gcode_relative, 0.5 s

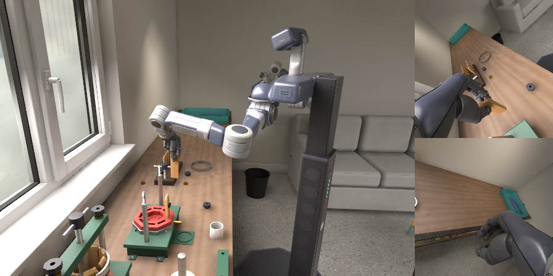R 397 -377 404, 0 0 -100, 99 -17 0, 16, tips 15 31 124, 23 63 126, 6 62 126, -10 40 66, -22 39 59. L 358 456 280, 2 -2 -100, -43 90 -2, 5, tips 15 -36 125, 24 -56 126, 6 -57 125, -10 -43 56, -22 -41 51. Base. Camera -405 1281 735, 56 -77 -31, -81 -59 1

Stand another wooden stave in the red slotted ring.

T1 G91 G1 X0.2 Y0.3 Z0.0 A0.0 B0.0 C0.0 S15.7
T2 G91 G1 X-37.3 Y86.3 Z-17.7 A-0.4 B0.2 C-21.1 S0.0
